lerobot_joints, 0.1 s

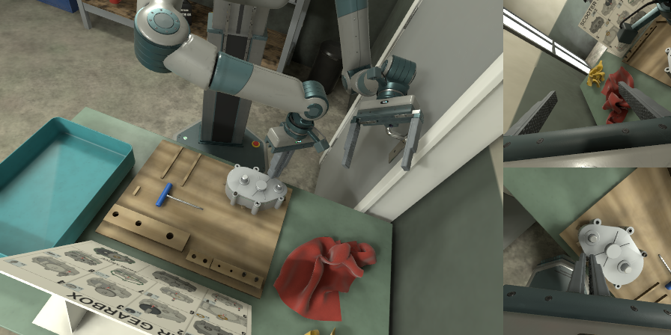R joints 74 -1 -99 84 -111 84 66, 553 107 77, 9 -9 -99, 37 -92 12, 8. L joints 8 27 4 128 38 -64 132, 643 289 268, 88 -32 -36, -48 -55 -68, 128. Torso joints 814. Base. Camera 1041 -103 757, -58 17 -79, 4 98 18
{"right_j1.pos": 74.0, "right_j2.pos": -1.1, "right_j3.pos": -99.5, "right_j4.pos": 83.6, "right_j5.pos": -110.6, "right_j6.pos": 84.5, "right_j7.pos": 66.2, "right_grip.pos": 6, "left_j1.pos": 7.8, "left_j2.pos": 26.8, "left_j3.pos": 3.7, "left_j4.pos": 128.2, "left_j5.pos": 37.8, "left_j6.pos": -63.5, "left_j7.pos": 131.8, "left_grip.pos": 100, "t1.pos": 813.7, "forward.pos": 0.0, "left.pos": 0.0, "turn_left.pos": 0.0}

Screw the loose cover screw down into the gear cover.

{"right_j1.pos": 70.6, "right_j2.pos": -0.8, "right_j3.pos": -95.0, "right_j4.pos": 83.4, "right_j5.pos": -114.6, "right_j6.pos": 88.5, "right_j7.pos": 104.5, "right_grip.pos": 0, "left_j1.pos": 7.8, "left_j2.pos": 26.8, "left_j3.pos": 3.7, "left_j4.pos": 128.2, "left_j5.pos": 37.8, "left_j6.pos": -63.5, "left_j7.pos": 131.7, "left_grip.pos": 100, "t1.pos": 813.7, "forward.pos": 0.2, "left.pos": 0.0, "turn_left.pos": 0.0}
